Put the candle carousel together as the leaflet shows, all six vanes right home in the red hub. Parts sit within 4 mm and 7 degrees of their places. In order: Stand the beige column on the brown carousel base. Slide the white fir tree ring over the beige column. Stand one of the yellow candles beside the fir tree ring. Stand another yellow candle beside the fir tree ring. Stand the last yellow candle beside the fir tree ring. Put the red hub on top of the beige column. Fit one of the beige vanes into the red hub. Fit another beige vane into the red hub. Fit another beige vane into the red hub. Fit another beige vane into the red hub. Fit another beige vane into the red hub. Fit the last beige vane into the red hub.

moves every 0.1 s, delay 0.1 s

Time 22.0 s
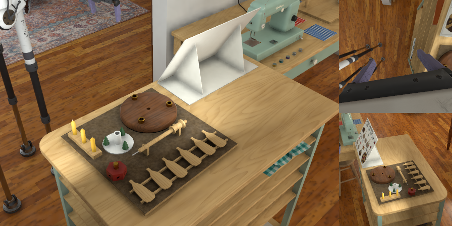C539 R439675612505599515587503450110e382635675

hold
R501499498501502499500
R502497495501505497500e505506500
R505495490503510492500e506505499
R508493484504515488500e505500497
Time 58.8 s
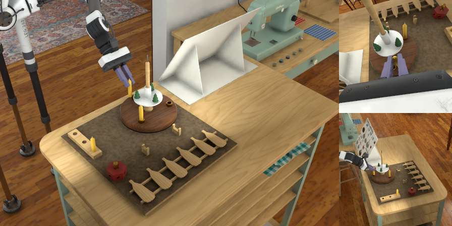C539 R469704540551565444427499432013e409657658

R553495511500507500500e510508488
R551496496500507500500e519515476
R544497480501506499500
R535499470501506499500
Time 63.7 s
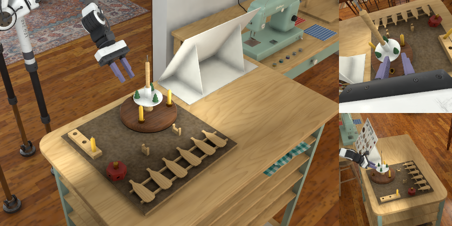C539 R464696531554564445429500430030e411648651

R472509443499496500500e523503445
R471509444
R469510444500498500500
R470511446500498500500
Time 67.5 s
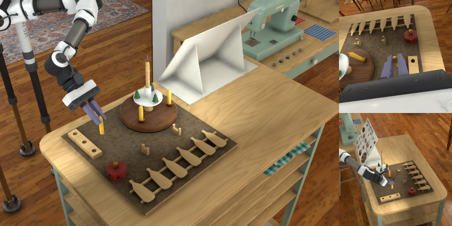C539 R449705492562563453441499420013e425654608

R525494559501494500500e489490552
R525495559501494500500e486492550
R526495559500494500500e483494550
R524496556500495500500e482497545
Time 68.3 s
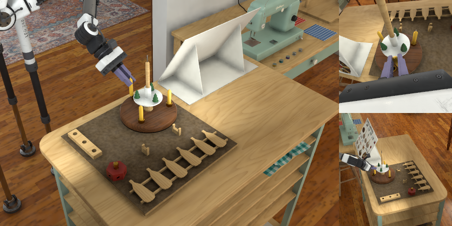C539 R469702538568563463453499412013e413650648

R502507506500499500500
hold
hold
hold
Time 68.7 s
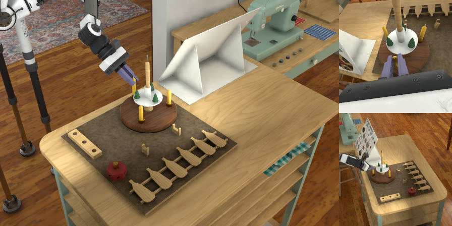C539 R471705542569563464454499411013e412652651

hold
R500502500501500501500
R500504500502500501500
R501505500
R500506500
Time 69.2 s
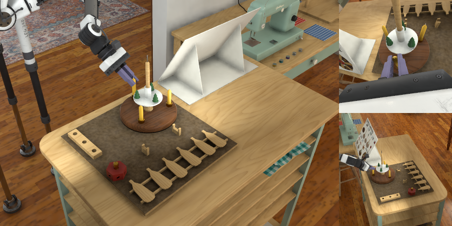C539 R471706542568564465454500411013e412652650

R500506500
R500505500
R500505500
R500505500
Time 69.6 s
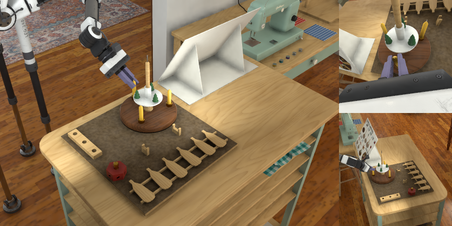C539 R471708542568564465454501411013e413654650

R500505500
R500505500
R500504500
hold
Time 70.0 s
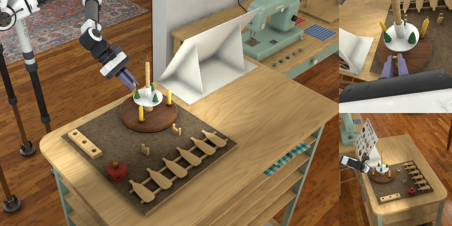C539 R471710542568564465454501411013e413655650

hold
R500501500500500501511
hold
hold
hold
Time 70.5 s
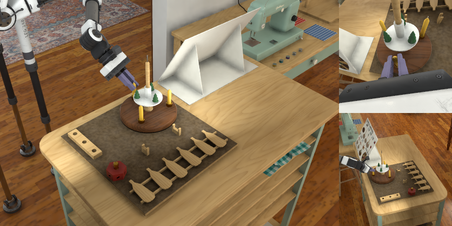C539 R471711542568564465454500411012e413655650

hold
hold
hold
hold
R500495501
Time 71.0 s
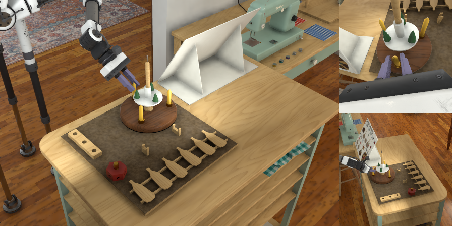C539 R471711542568565465454500411023e413655650

R499488501e497489500
R496479499e496483500
R494473494500501499540e497482497
R492476483500502499540e502486489
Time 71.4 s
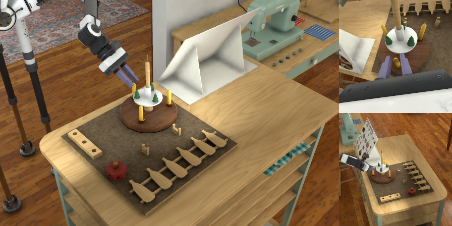C539 R470704541568564465454500411023e412651650

R490484470500503500540e509492478
R488495455500504500540e516499466
R486504444499505499540e520505456
R486510439499506499534e520509452
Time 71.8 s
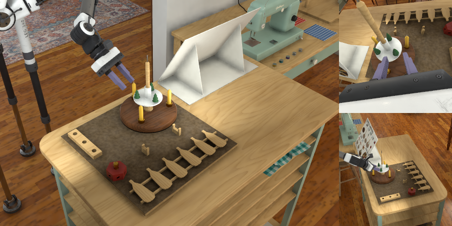C539 R465699527567564461450501414046e416648641

R487511438499506499500e518512449
R487512438499506499500e515514448
R489512437499506499500e511514447
R493513436499507499500e507515446
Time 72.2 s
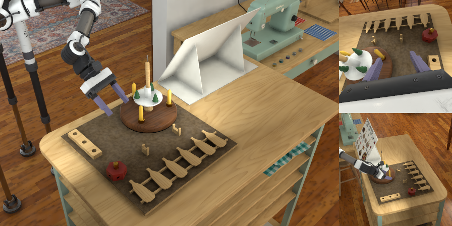C539 R459704500564563455442500418073e423652619

R496514435498508499500e503516446
R498516437498508499500
R499517440499507499500
R501517450499506499500
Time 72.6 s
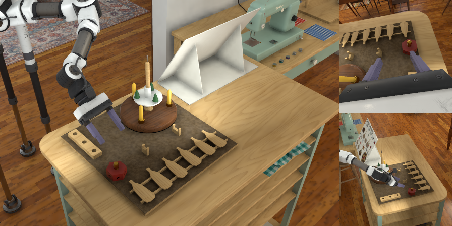C539 R457710473559561447434499425073e425659596

R502517463499504499500
R503514478499503499500
R503510489
R502506497
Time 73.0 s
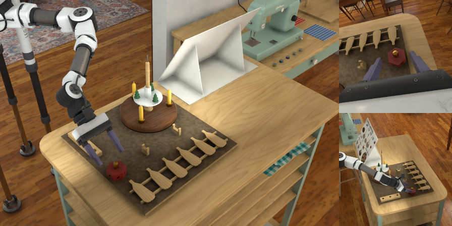C539 R458717458557560444430499429073e423666582

R501502500
hold
hold
R502503499
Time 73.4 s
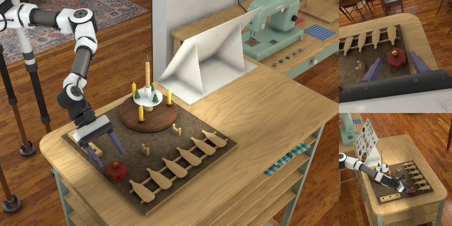C539 R458718458557560443430499429073e423667581

R503506497
R505511495
R506514494
R507515494e499507492
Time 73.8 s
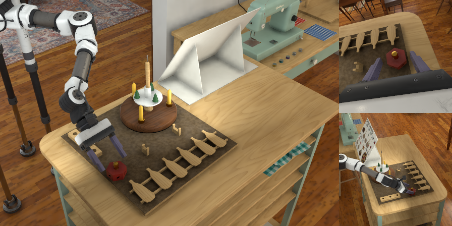C539 R460721456556560443430499429073e422669580

R506513494e498506492
R504510496e499504494
R503507498e499503497
Re499503499
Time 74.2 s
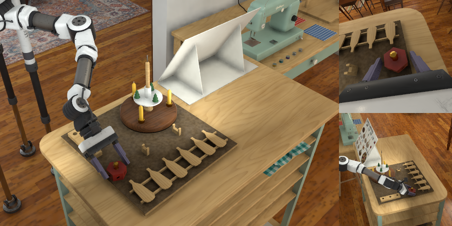C539 R462726454557560443430499429073e421672576

hold
R500500500
R500501500500500500460
R500500500500500500460
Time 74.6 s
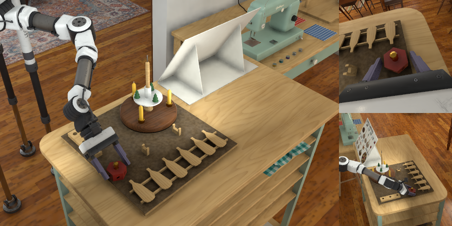C539 R462727454557560443430499429073e421673576

R500500500500500500460
R500500500500500500460
R500500500500500500460
R500500500500500500490
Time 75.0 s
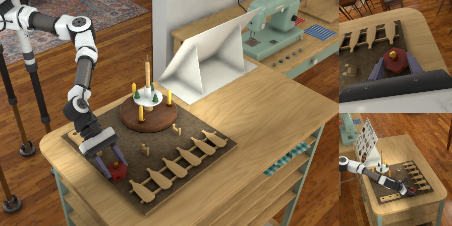C539 R462727454557560443430499429054e421673576

R500500500500500500490
R500500500500500500490
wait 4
R500494500
R500485501
R502472506
R503462512
R506455522e505471525
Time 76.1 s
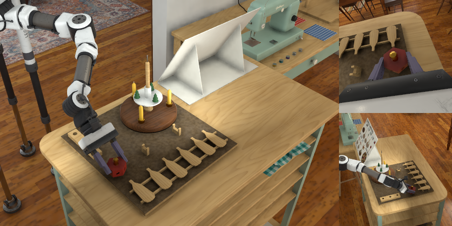C539 R462721455557560443430499429054e422669578

R508454532e505467535
R511454542500501500500e504467544
R513455547
R514455548
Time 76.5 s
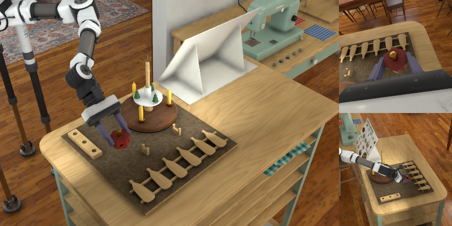C539 R466701468556560443429500429054e424656592

R513455547
R513456546500501501500
R514456546
R514456548e490485542
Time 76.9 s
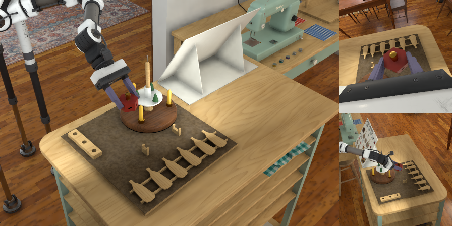C539 R471682488556560442429499430054e422646611

R514458549500501500500e492497541
R515465551e491502541
R517475552e490502537
R517486548
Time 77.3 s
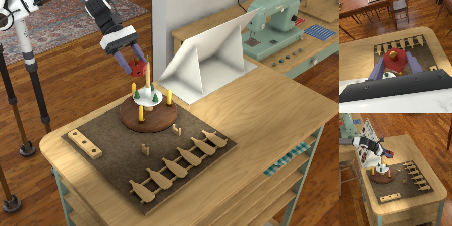C539 R477665509555560442428499431054e418642629

R514495540
R510501526
R505504514
R502503505
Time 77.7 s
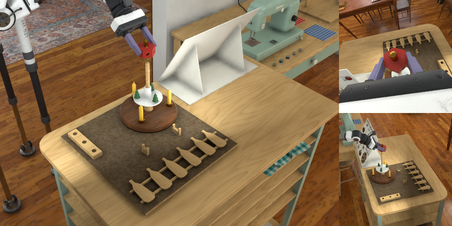C539 R483661526555560442428499431054e415645641

hold
R500500500
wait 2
R500502500
R500504500
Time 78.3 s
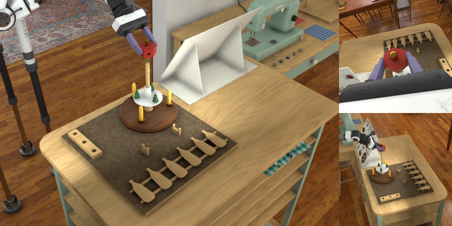C539 R484662527555560442428499431054e414645642

R500505500
R500505500
R500506500
R500506500
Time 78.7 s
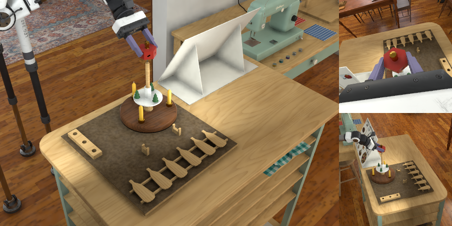C539 R484664527555560442428499431054e415646643

R500505500
R500504500
R500505500
R500505500
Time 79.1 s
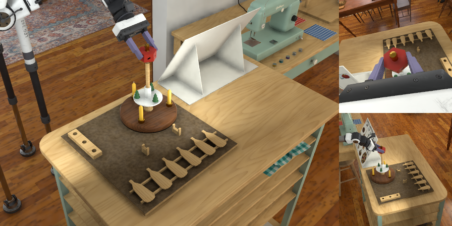C539 R484667527555560442428499431054e415647643

R500505500
R500505500
hold
hold
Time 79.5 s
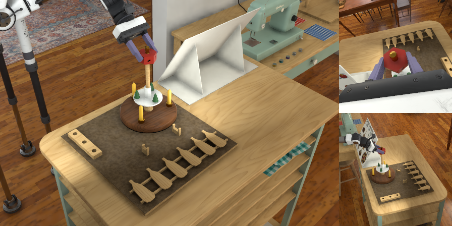C539 R484669527555560442428499431054e415648643

R500501501
hold
R500501500501500500514
hold
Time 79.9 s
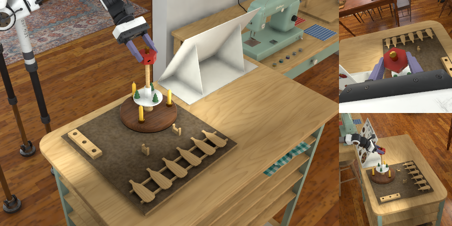C539 R484669527555560442428499431054e415648644

R500501500500500500500
hold
hold
hold
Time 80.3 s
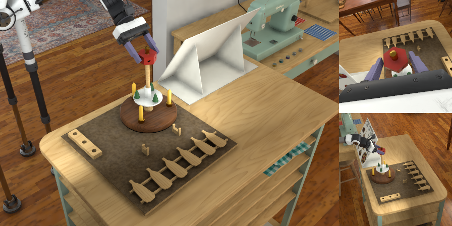C539 R484669527555560442428500431068e415648643

hold
hold
hold
hold
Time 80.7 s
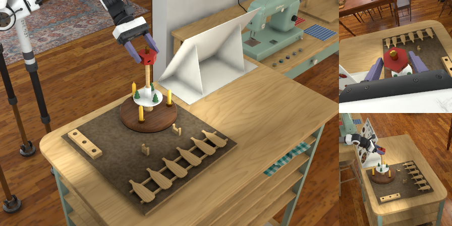C539 R484669527555560442428500431068e415648643

hold
hold
hold
hold
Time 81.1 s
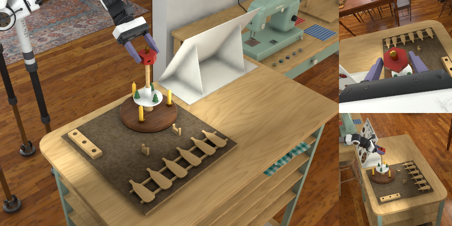C539 R484669527555560442428500431068e415648643

hold
hold
hold
hold
